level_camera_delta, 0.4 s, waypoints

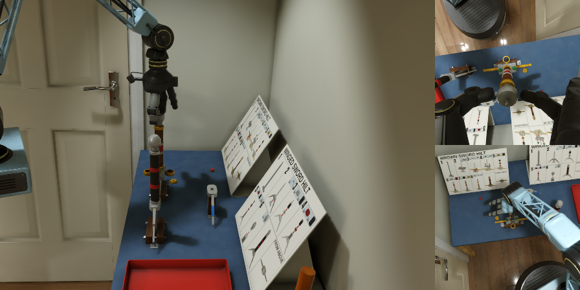R -177 509 1465, 1 100 0, 12 -1 99, 48, tips 0 -37 158, 30 122 159, 0 34 160, -30 125 157. Camera 791, 2 37 93, 100 -4 0

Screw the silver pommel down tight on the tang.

R500500500499419500501t500500500i500504496m500501499r500499501
